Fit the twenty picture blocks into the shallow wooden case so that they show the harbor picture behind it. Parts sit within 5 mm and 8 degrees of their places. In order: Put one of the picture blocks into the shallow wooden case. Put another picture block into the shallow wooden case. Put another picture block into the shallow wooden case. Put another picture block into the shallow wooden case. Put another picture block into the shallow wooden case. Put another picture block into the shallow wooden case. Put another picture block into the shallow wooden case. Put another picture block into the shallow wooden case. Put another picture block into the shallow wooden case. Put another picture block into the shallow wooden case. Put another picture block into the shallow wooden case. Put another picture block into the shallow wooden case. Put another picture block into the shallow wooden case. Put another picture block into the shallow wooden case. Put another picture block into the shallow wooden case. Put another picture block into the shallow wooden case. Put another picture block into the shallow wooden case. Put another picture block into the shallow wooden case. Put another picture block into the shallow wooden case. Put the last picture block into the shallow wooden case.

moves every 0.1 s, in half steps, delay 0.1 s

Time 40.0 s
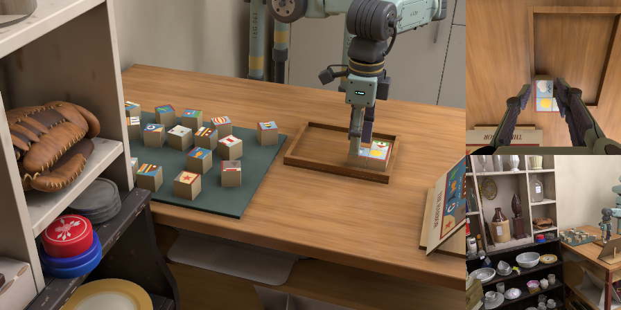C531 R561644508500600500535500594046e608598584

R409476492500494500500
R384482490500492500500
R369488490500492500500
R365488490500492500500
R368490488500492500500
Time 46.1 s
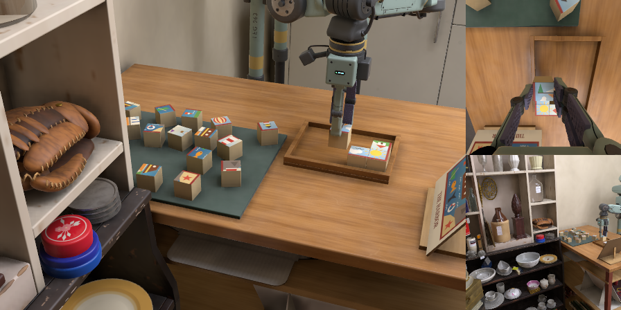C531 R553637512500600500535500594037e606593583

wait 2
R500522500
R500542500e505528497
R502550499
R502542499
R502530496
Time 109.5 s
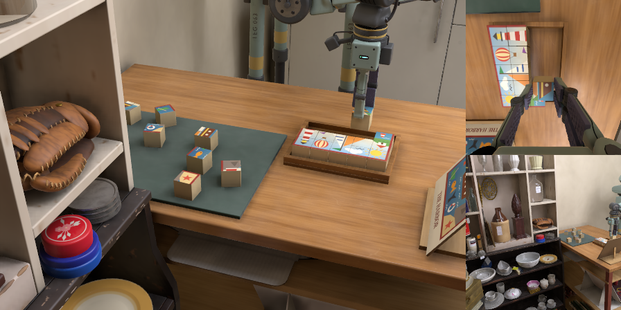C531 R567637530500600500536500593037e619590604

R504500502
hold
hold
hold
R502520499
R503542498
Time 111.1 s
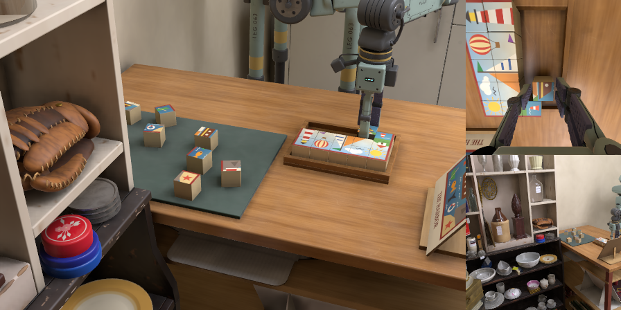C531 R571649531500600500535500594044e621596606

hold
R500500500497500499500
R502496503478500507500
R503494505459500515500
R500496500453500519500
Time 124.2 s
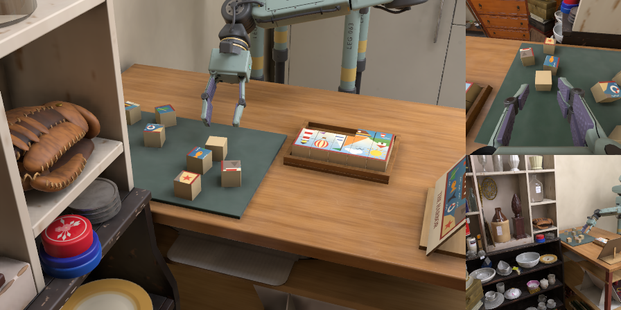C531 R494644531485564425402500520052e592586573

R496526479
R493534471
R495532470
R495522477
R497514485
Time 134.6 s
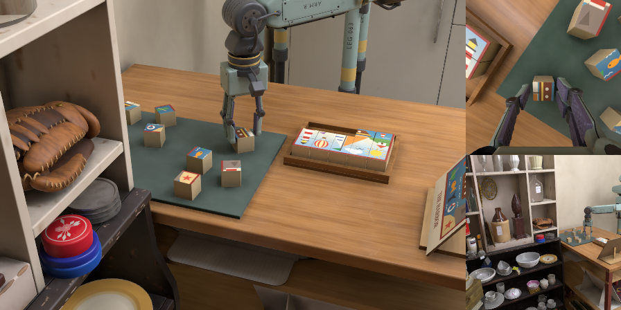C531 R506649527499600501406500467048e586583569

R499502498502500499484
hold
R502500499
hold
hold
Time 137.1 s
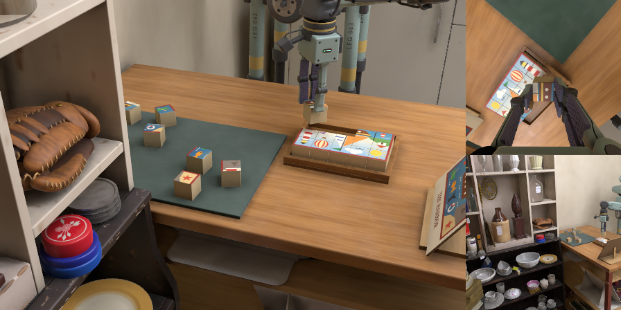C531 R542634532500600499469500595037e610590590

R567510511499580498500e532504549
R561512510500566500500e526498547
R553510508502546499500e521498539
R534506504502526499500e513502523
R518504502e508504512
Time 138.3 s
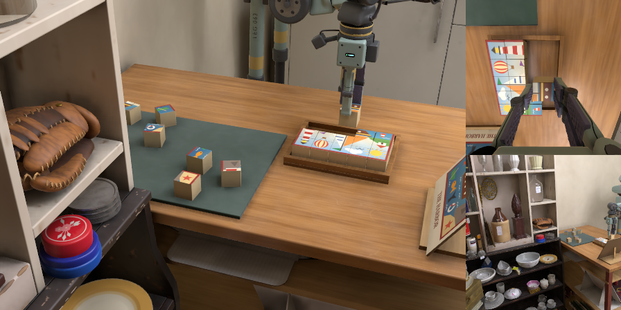C531 R561637535500600500535500594037e618591603

R498522501
R500536500
R502544499
R504540499
R504530499
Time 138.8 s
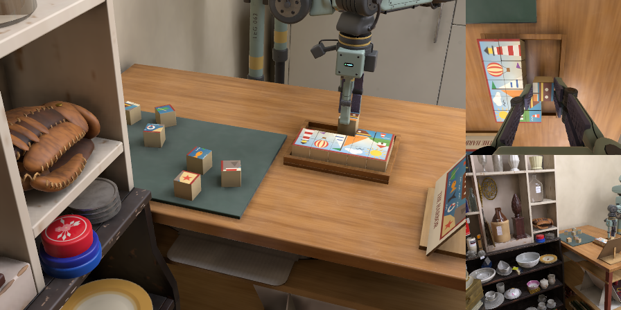C531 R561643535500600500535500594037e619594603

R503520498
R502508499
R500504500500500500517
R500502500
hold
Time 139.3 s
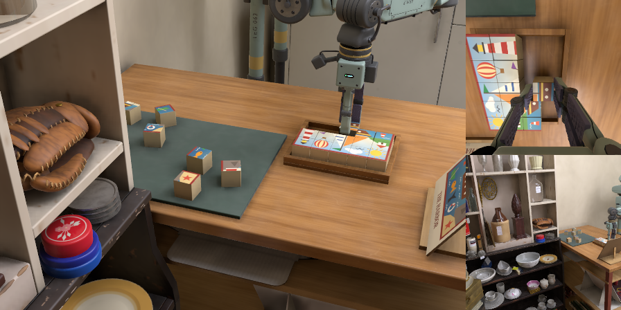C531 R562648535500600499535501594037e620597603

hold
hold
hold
R500500500497500502500
R502496503478500507500
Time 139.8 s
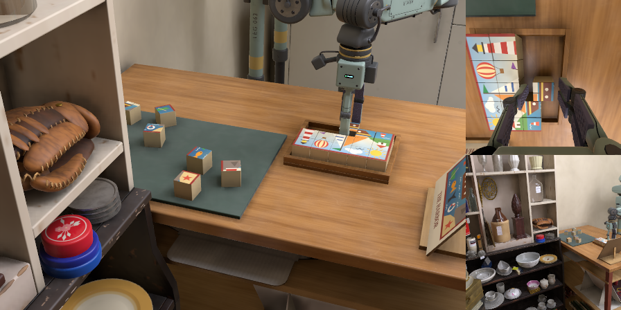C531 R562648535500600499535501594054e620597603

R503494505459500515500
R500498500452500517500
R496504491458500516500
R489506476473500510500
R488502467
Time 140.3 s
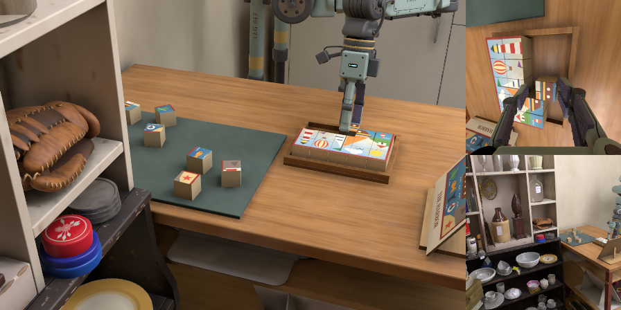C531 R562648534489595470533532589054e627606620

R490502473
R495500484
R498500494
hold
hold
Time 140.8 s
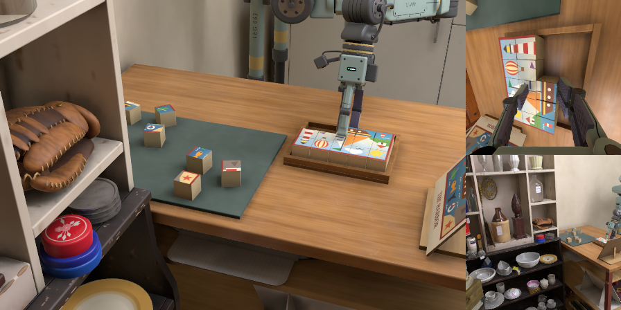C531 R560648529488593466532536587054e626607616

R500500500
R500496500502500499500
R500482500506500498500
R498466501514502496500
R483464504519508492500
R459470507524518489492
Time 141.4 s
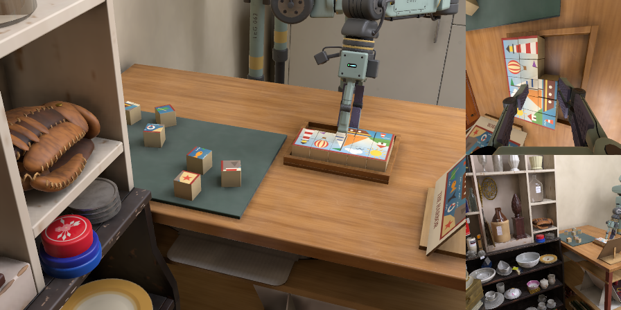C531 R560645529489595470533532589054e625603614

R426478515525532486500
R393482522526546485500
R377488528522554486500
R374488530517556486500
R372490531511556488500
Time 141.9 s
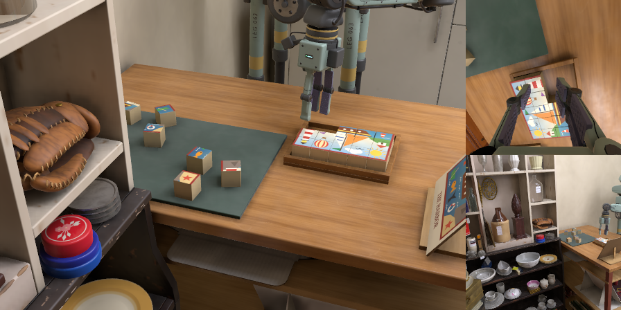C531 R542639533494599491558510581046e613593592

R372492531507556493500
R375496532503556498500
R376496533500556500500
R375500532498556501500
R375502532501556502500
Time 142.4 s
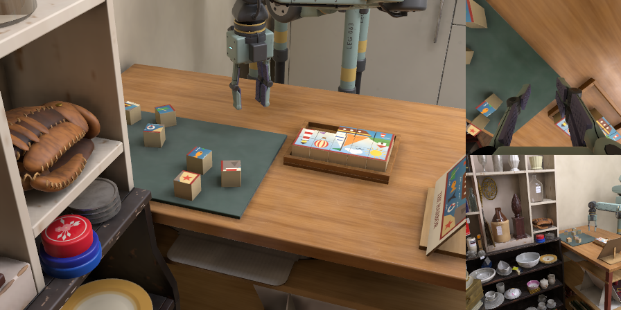C531 R509637541501600500591499542046e590589571

R375506532501556502500
R376508533501556502500
R373510533498556501500
R377512530498554501500
R378514532501554502500
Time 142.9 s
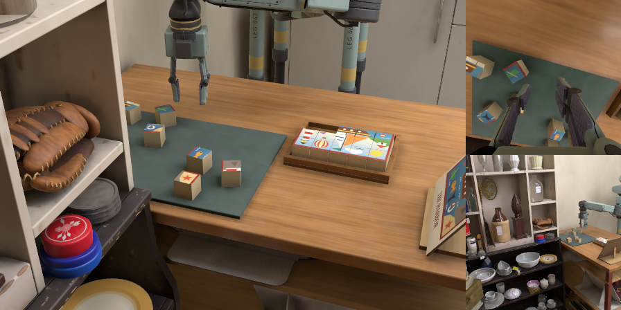C531 R477638549501600500600499493046e562590557

R376514533501552502500
R385514529498542501500
R405514524498530501500
R436510515499516503500
R466506506
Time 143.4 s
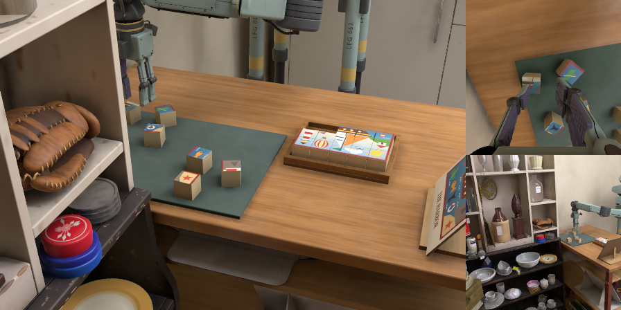C531 R444642558501600500586499449046e533592554

R488500500499500503500
hold
hold
hold
R500500500
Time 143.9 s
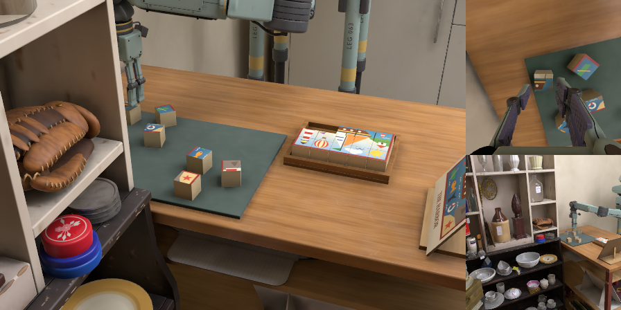C531 R439643559500600500585500447046e529593554

hold
hold
R499518498
R499534498
R499532498
R502516499500502500486
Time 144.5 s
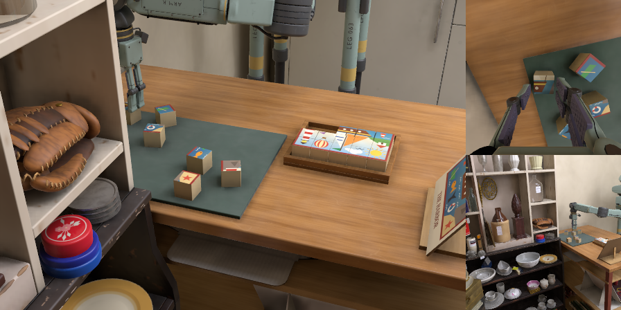C531 R439647559500600500585500447046e529595553

R501504502
R501500502500500500500
hold
hold
hold
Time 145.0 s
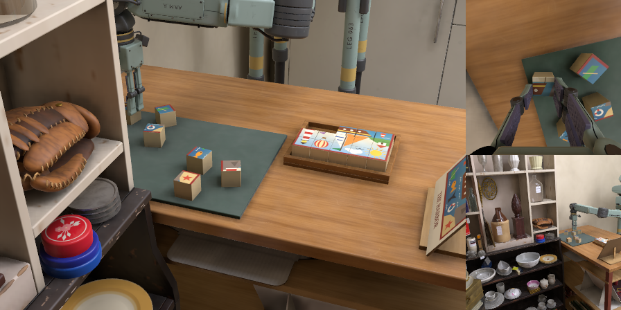C531 R439648559500600500585500447037e529596553

hold
R501478502
R501454502
R504436499500496500500
R512436497500488500500
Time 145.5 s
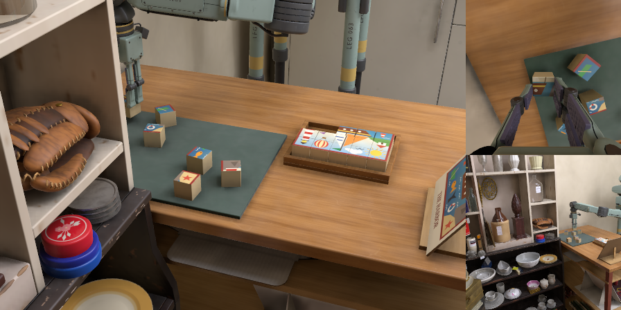C531 R440642559500600500585500447037e529593554

R537454490500466500500
R562478486500442500500
R583492481502424499500
R594494479502414499500
R597494480502410499500
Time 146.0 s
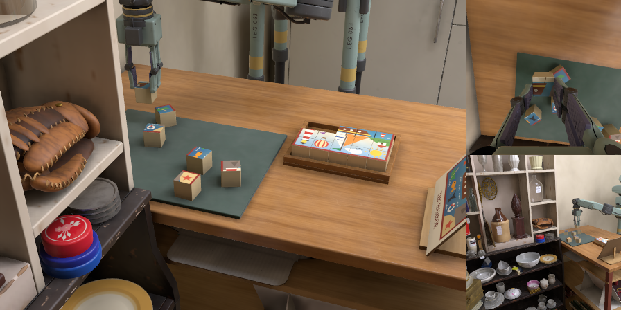C531 R454634556500600500599500490037e541587555

R595494481500410500500
R595496481500410500500
R597498480502410499500
R596498478502410499500
R597498480502408499500e584502534
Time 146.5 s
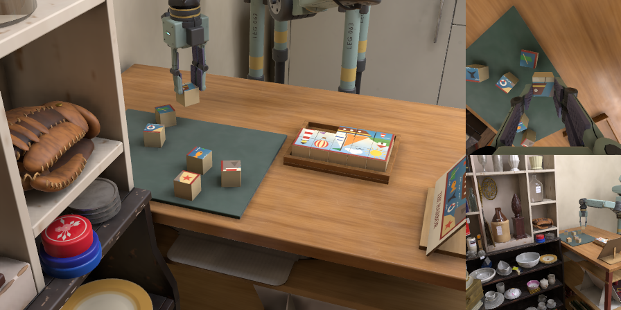C531 R478633551499600500576501565037e566581561

R597500480500410500500e583508536
R596502478500410500500e579498544
R596502478501410497500
R595504481502412499500e569502548
R595506481500412500500e567520544
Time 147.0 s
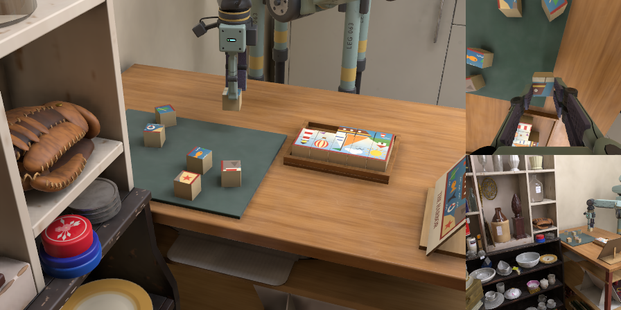C531 R503633545500600500505500600037e588580572

R596506478500408500500
R594506479499410498500
R597506480499410498500
R597508480500412500500
R596510478500416500500e546518549
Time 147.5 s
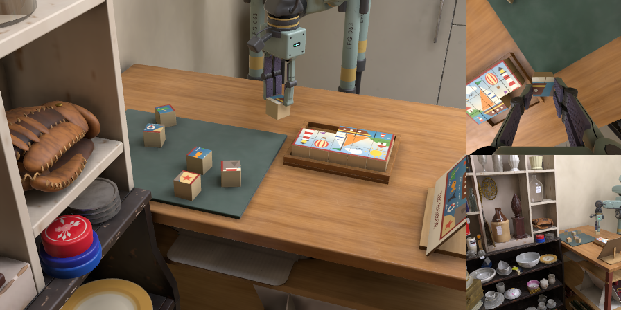C531 R526635541500600499438501578037e604580586

R583508481500434500500e540532536
R573508483502454499500
R548504490502474499500
R526502495
R511502498499498498500
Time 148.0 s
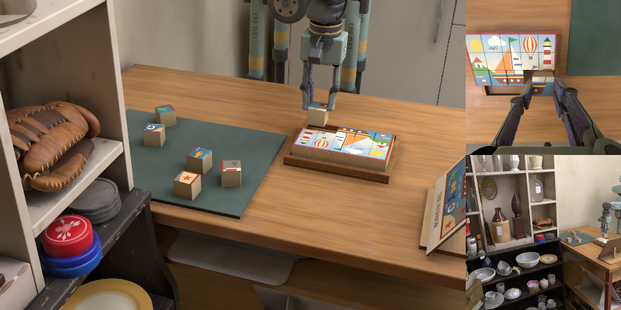C531 R546637536499600500406499535037e613584597

hold
R500500500
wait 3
R498502501
R497508502
R497524502
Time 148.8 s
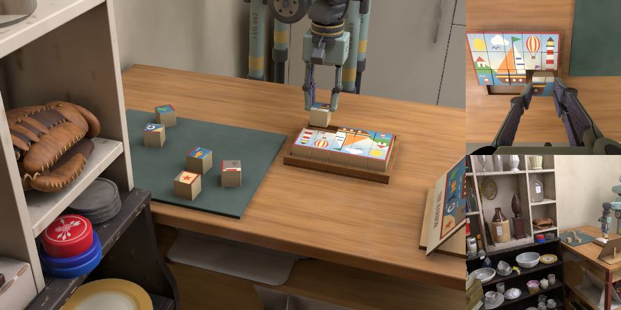C531 R547637536500600500406500535037e613584597

R497538499
R499544498
R498540497
R499528498
R499518498
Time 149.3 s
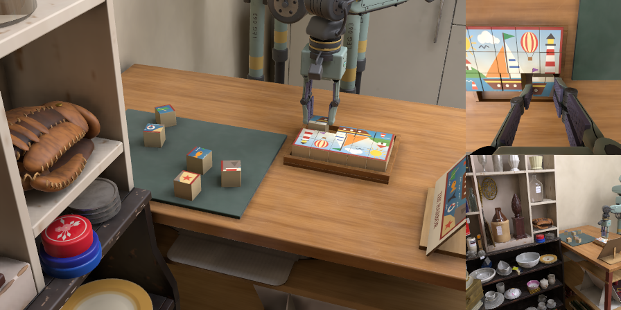C531 R547646536500600500406500535037e614588596

R499510498
R499506498500500500517
hold
hold
hold
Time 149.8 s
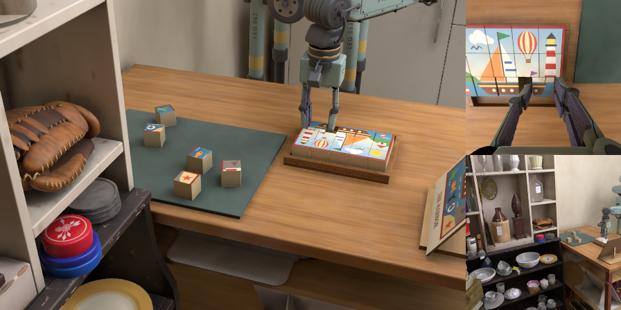C531 R546649536500600500406500535041e614589596

hold
hold
R500498500498500497500
R498496501491500479500
R497494502485500459500e460446471
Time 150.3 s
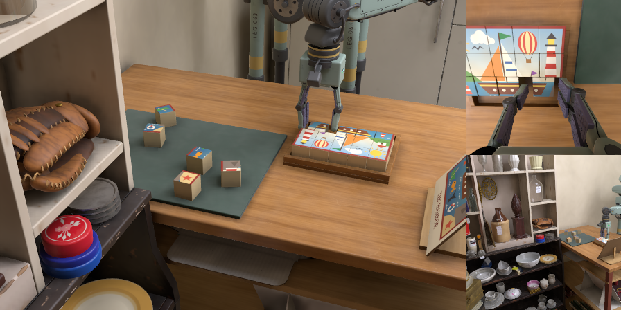C531 R546648535502600499406502535054e614589596

R500498500483500452500e457468456
R509504496484500458500
R525506491491500475500e487496484
R535502487
R531502489
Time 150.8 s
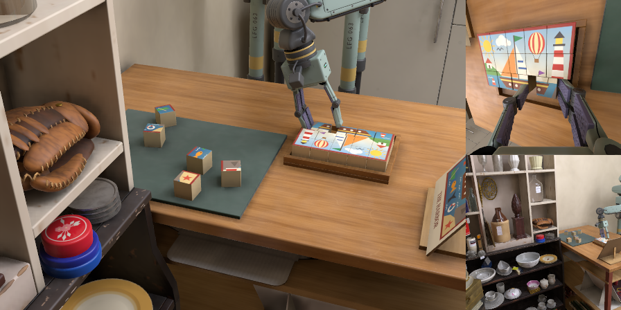C531 R549648534534593487413536533054e605581588

R517502494
R506500498
R502500499
hold
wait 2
R500482500502500506500
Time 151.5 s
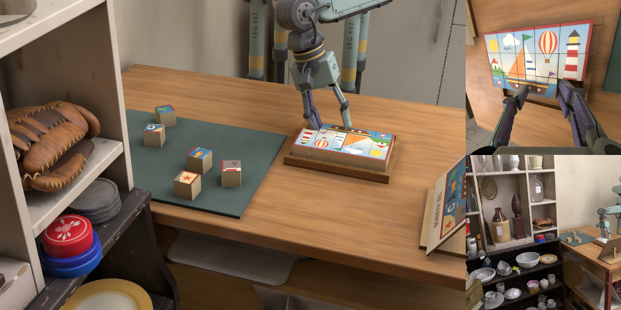C531 R553649533533593487412536533054e607582590

R496464501504500514500
R483458504506496520500
R465470509508490523492
R433478518510482527500
R402482526509474528500
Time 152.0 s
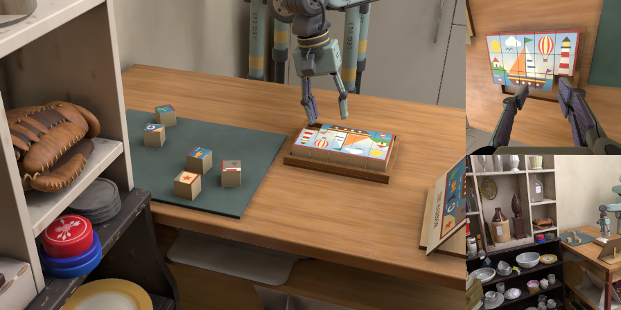C531 R549642534522597492408523531054e609582592

R381484530505468526500
R379486531503468522500
R376490533504468517500
R376494533502466511500e439500440
R378500532501468504500e426510431
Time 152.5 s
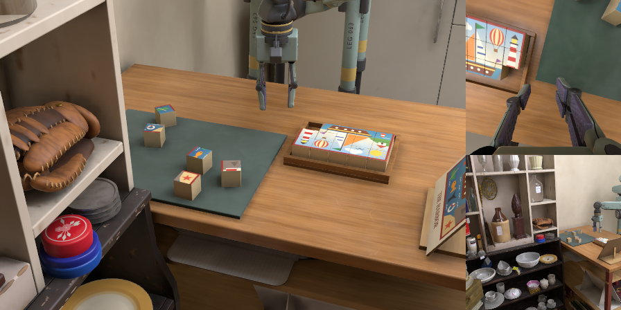C531 R520638542502600499400502506046e600581582

R375502532499468503500e414498434
R375506532498468501500e404506434
R378510532500468500500e400510439
R374516534501468502500e391504447
R379518531499470503500e391492461
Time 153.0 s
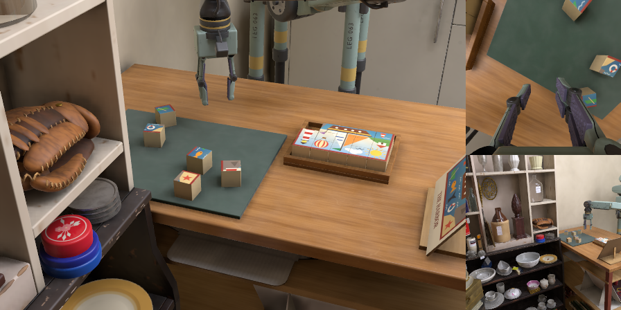C531 R492638549501600499402500480046e577583565

R388518530498474501500e398510464
R404516525498482501500e407528467
R436512515501490502500e439524480
R464506507e468508492
Re489502498
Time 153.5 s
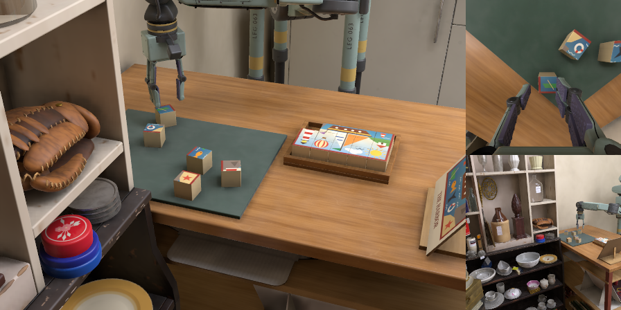C531 R463642557501600500409501459046e552585556

R498500501498500501500
hold
R500500500
hold
hold
R500518500
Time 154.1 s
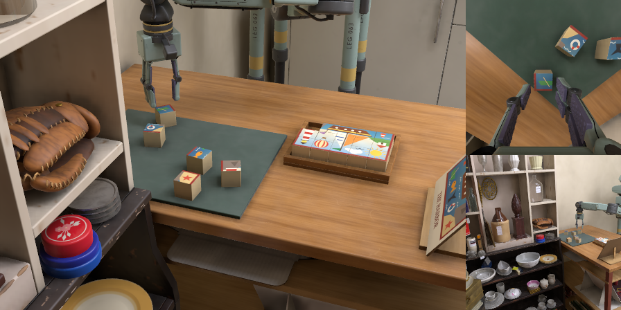C531 R461643557500600500409500458046e551585556

R500534500500502500500
R500532500
R500516500500500500486
R502506499
R501502497
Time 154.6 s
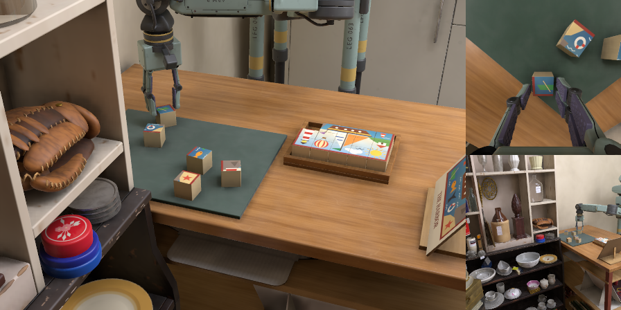C531 R461648557500600500409500459045e551588555

R501500497
hold
hold
R500476500
R500454500
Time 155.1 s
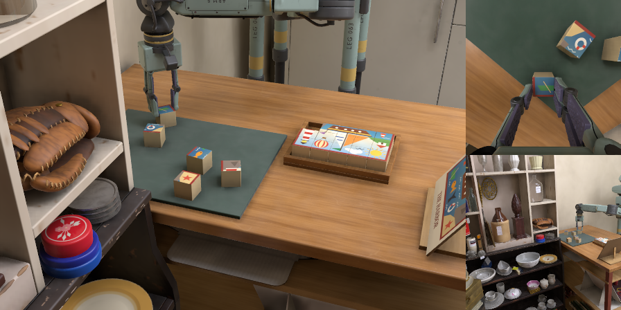C531 R461648557500600500409500459037e551588555

R506436498500502500500
R517434496500504500500
R551454491500510500500
R587476484500516500500e582508516
R616492477502522499500
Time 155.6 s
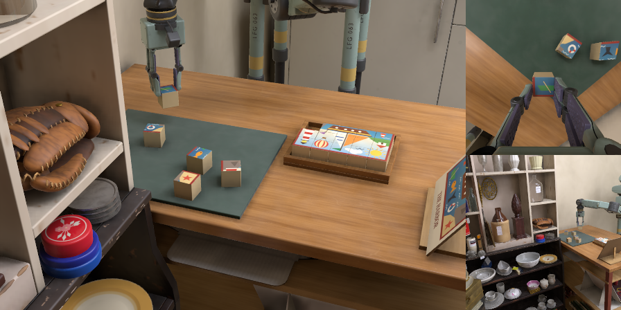C531 R465635556500600499408499462037e556582558

R628496473502526499500
R633496473502526499500
R631496474499526498500
R634498475501526497500
R634500475501526497500e599506571
